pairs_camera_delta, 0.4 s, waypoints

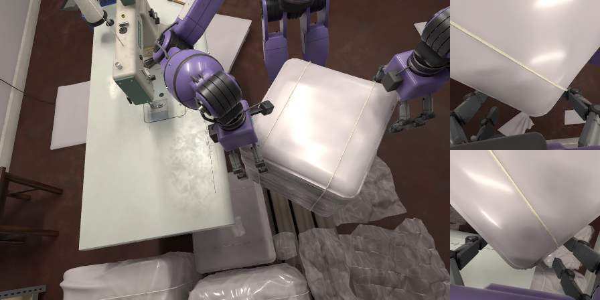R 66 4 688, 31 44 84, 15 85 -50, 128. L 424 -112 672, 10 39 92, -23 -89 40, 128. Camera 1642, -14 -36 -92

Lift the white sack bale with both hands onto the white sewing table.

R: position x=+11 y=-21 z=-45 rotation rx=+0.0 ry=+3.1 rz=-0.1 | L: position x=-25 y=-17 z=-42 rotation rx=-1.1 ry=-1.7 rz=+4.5
